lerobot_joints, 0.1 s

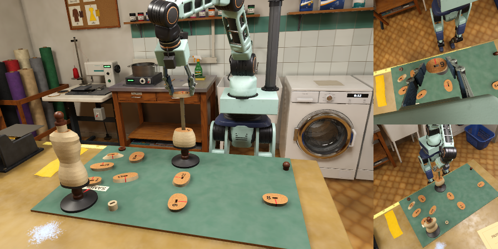R joints 10 35 -18 71 -2 101 154, 437 -200 301, -47 0 -88, 1 100 0, 64. Torso joints 428. Base. Camera 1316 48 517, -90 -24 -36, -24 97 -5
{"j1.pos": 9.7, "j2.pos": 34.6, "j3.pos": -17.7, "j4.pos": 71.0, "j5.pos": -2.2, "j6.pos": 101.3, "j7.pos": 153.9, "grip.pos": 46, "t1.pos": 427.9, "forward.pos": 0.0, "left.pos": 0.0, "turn_left.pos": 0.0}

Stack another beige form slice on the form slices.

{"j1.pos": 9.5, "j2.pos": 35.4, "j3.pos": -17.7, "j4.pos": 73.2, "j5.pos": -1.8, "j6.pos": 98.3, "j7.pos": 154.2, "grip.pos": 40, "t1.pos": 427.8, "forward.pos": 0.0, "left.pos": 0.1, "turn_left.pos": 0.0}
